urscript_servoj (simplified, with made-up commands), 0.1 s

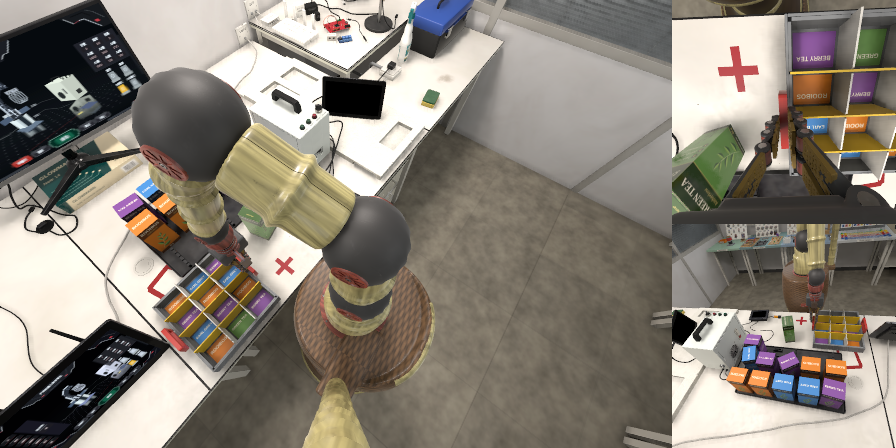R joints -8 3 47 111 0 18 15, 415 56 93, 1 0 -100, 10 99 0, 11. Torso joints 234. Base. Camera 9 139 955, 23 -38 -89, -85 -53 0
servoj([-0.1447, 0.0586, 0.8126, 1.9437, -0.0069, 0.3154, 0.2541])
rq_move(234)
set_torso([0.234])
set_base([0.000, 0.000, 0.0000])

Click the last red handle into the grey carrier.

servoj([-0.1451, 0.0588, 0.8115, 1.9433, -0.0069, 0.3177, 0.2543])
rq_move(213)
set_base([0.000, 0.000, 0.0001])
